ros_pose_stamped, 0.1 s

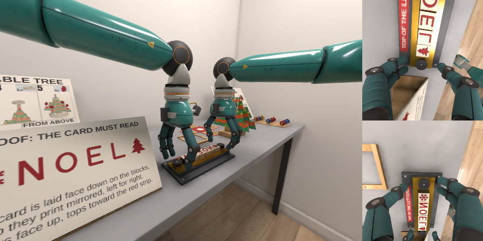R 551 -239 47, 0 0 -100, -88 -48 0, 61, tips 0 -40 146, 12 38 147, -12 38 147. L 471 -72 46, 0 -1 -100, -89 -46 1, 60, tips 0 39 146, 12 -38 147, -12 -38 147. Base. Camera 190 -20 205, 96 -21 -21, -21 -98 0
right_pose: {position: {x: 0.5510, y: -0.2390, z: 0.0468}, orientation: {x: 0.859, y: -0.512, z: 0.000, w: 0.001}}
right_gripper: {position: 0.0607}
right_thumb: {thumb_x: 0.0000, thumb_y: -0.0397, thumb_z: 0.1456}
right_index: {index_x: 0.0115, index_y: 0.0382, index_z: 0.1466}
right_middle: {middle_x: -0.0115, middle_y: 0.0380, middle_z: 0.1467}
left_pose: {position: {x: 0.4711, y: -0.0725, z: 0.0461}, orientation: {x: 0.856, y: -0.517, z: 0.001, w: 0.004}}
left_gripper: {position: 0.0603}
left_thumb: {thumb_x: 0.0000, thumb_y: 0.0393, thumb_z: 0.1456}
left_index: {index_x: 0.0115, index_y: -0.0382, index_z: 0.1466}
left_middle: {middle_x: -0.0115, middle_y: -0.0380, middle_z: 0.1468}
base: {forward: 0.0000, left: 0.0000, turn_left: 0.000}

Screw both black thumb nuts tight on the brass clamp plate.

right_pose: {position: {x: 0.5468, y: -0.2379, z: 0.0772}, orientation: {x: 0.864, y: -0.502, z: 0.017, w: -0.012}}
right_gripper: {position: 0.0605}
right_thumb: {thumb_x: 0.0000, thumb_y: -0.0400, thumb_z: 0.1456}
right_index: {index_x: 0.0115, index_y: 0.0383, index_z: 0.1465}
right_middle: {middle_x: -0.0115, middle_y: 0.0387, middle_z: 0.1469}
left_pose: {position: {x: 0.4751, y: -0.0724, z: 0.0761}, orientation: {x: 0.849, y: -0.528, z: 0.022, w: 0.004}}
left_gripper: {position: 0.0601}
left_thumb: {thumb_x: 0.0000, thumb_y: 0.0396, thumb_z: 0.1457}
left_index: {index_x: 0.0115, index_y: -0.0383, index_z: 0.1466}
left_middle: {middle_x: -0.0115, middle_y: -0.0383, middle_z: 0.1466}
base: {forward: -0.0001, left: 0.0000, turn_left: 0.000}
